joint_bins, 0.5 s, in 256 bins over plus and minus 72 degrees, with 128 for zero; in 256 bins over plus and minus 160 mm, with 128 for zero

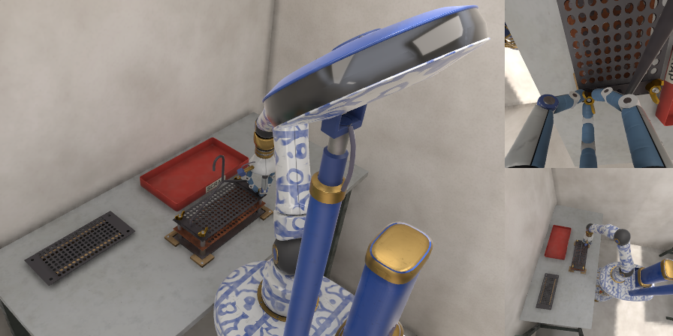R joints 36 27 -5 110 3 43 -4, 390 -281 106, 0 0 -100, 78 -63 0, 11, tips 0 -13 146, 12 6 146, -13 6 146. Torso joints 526. Base. Camera -325 688 1130, 49 -62 -61, -75 -66 7

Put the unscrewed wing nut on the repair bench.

130 127 130 128 126 128 119 0 128 129 128 126 127 127 129 128 128 128 128 128 128
